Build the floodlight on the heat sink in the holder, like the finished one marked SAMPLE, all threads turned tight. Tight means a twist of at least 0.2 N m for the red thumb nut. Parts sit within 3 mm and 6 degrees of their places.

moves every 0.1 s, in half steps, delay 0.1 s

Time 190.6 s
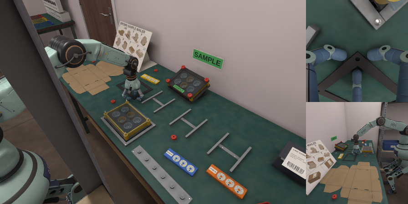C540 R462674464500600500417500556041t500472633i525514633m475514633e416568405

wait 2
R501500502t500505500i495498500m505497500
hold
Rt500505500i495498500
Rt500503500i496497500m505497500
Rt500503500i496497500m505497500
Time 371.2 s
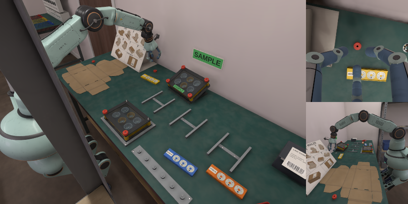C540 R493642540517595525548514413037t500473647i523513647m477514646e422556469

R494452496485418478500
R494452496483416478500
R496454495484418480500
R497452497485418478500
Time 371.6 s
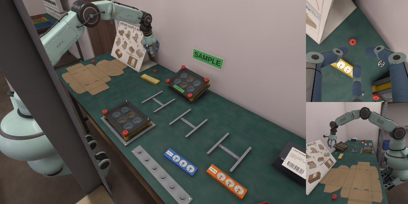C540 R492632539517595525590495458038t500473647i523513647m476514646e420551467

R494452496485418478500
R494452496483418478500
R496454495484418480500
R494454496486418480500
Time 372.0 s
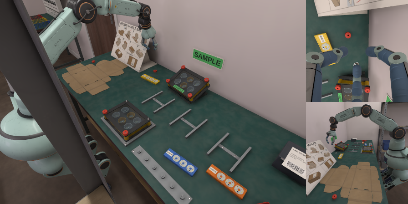C540 R491621538517595525596478519038t500473647i523513647m476514646e418546465

R494452496485418478500
R494454496483420478500
R497452497483418478500
R494454496486418480500
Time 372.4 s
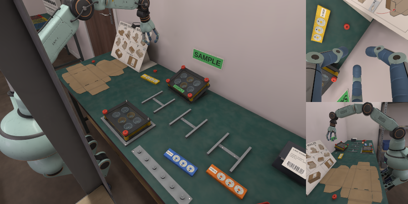C540 R490609537517595525554470579038t500473647i523513647m476514646e415541463

R494454496486418480500
R496452495485418478500
R494454496483418478500
R494454496483420478500
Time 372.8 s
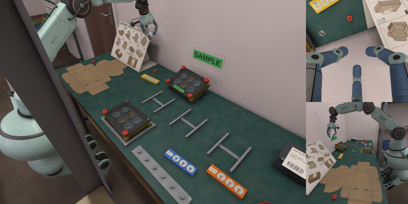C540 R489600536517595525500474597038t500473647i523513647m476514646e414539462

R495458498485420478500
R495468498486422480500
R497512497489444487500
R499558498495468491500
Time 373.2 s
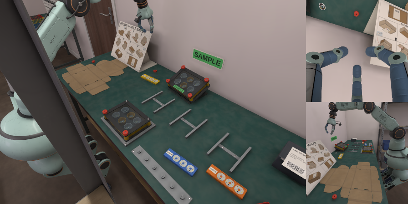C540 R487594535517595525441490580038t500473647i523513647m476514646e413538461

R500592500499486496500
R500604500
R500612500
R500610500
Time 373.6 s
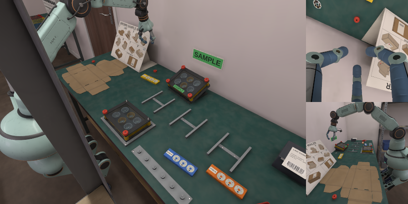C540 R487616535517595525436491576038t500473647i523513647m476514646e414539462

R499612498
R500610500
R500612500
R500608500
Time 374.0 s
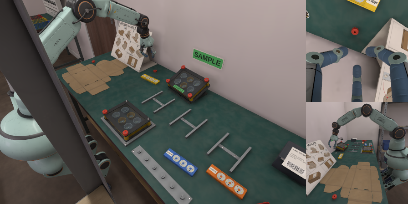C540 R487638535516595525436491576038t500473647i523513647m476514646e417545464

R499592498
R499570498
R500540500
hold
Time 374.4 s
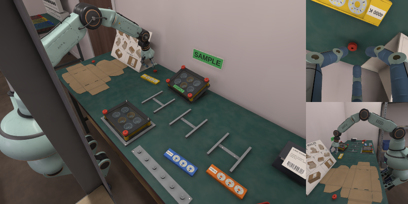C540 R487656535516595525436491576038t500473647i523513647m476514646e421553468

hold
hold
B501500500
B508499500
B518497501
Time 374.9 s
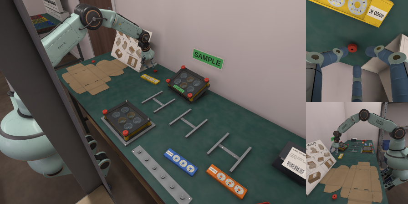C540 R487656535517595525436491576038t500473647i523513647m476514646e421554468

B522496501
R505504502498500501500 B516497501
hold
R492494496
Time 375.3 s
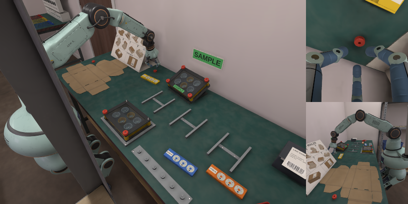C540 R495657540516596524436491576038t500473647i523513647m476514646e428554472

hold
hold
hold
hold
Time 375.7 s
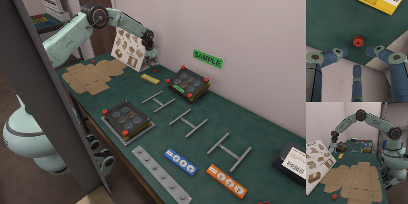C540 R493657539517595525436492576038t500473647i523513647m476514646e428554472

R500500500496500501500
R501502504483500513500
R503504507468500523500
R504510505465500522500
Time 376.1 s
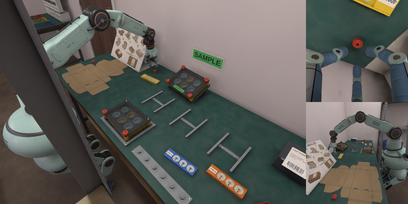C540 R493657540510598516436494577038t500473647i523513647m476514647e429558474

R501520502476500515500
R499520498486500509500
R499512498
R500504500498500501500
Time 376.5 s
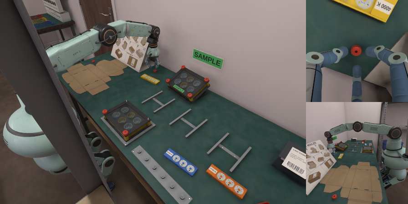C540 R493660540500600500436500577038t500473647i523513647m476514647e432579480

hold
R500500500
R503508503
R507526508
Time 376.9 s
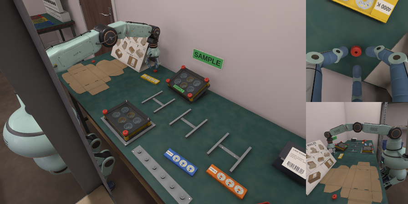C540 R493660540500600500436500577038t500473647i523513647m476514647e432581480

R508538510
R505538507
R501530504
R501522502
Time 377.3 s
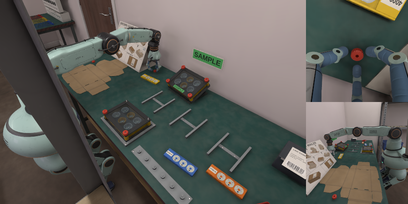C540 R495668541500600500436500577038t500473647i523513647m476514647e433591481

R501514502
R500506500
hold
hold
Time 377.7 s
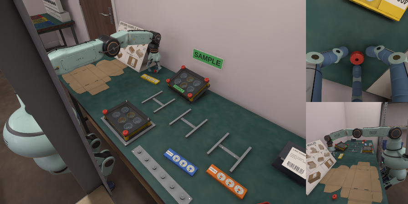C540 R495670541500600500436500577038t500473647i523513647m476514647e433595481

Rt500505500i496497500m504498500
hold
Rt500505500i496497500m504497500
Rt500505500i495497500m504497500
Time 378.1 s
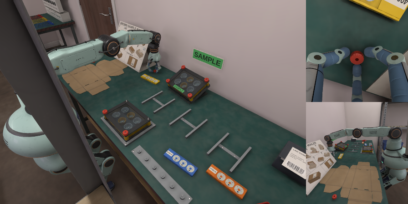C540 R495670541500600500436500577031t500477647i520511647m479512647e433595481

Rt500505500i495498500m504497500
Rt500505500i495498500m504498500
Ri497499500m501500500
Rt500505498i493496497m506497497
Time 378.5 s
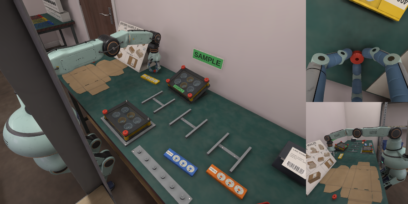C540 R495670541500600500436500577023t500481647i517510647m482510647e433595481

Rt500509495i487492493m513493493
Rt500513493i483490489m517490490
hold
Ri484491491
